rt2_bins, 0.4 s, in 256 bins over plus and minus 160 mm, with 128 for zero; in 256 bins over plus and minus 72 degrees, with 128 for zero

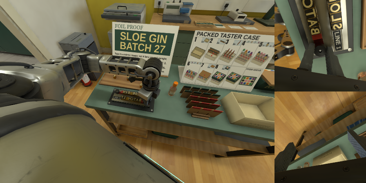R 286 -339 256, 0 0 -100, 0 100 0, 110. L 352 127 42, 0 0 -100, 100 -9 0, 24. Base. Head 31 52. Camera 104 39 453, 53 32 -79, 52 -85 0

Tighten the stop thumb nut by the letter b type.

0 128 128 128 128 128 128 0 128 128 128 128 128 62 255 128 128 128 128 128
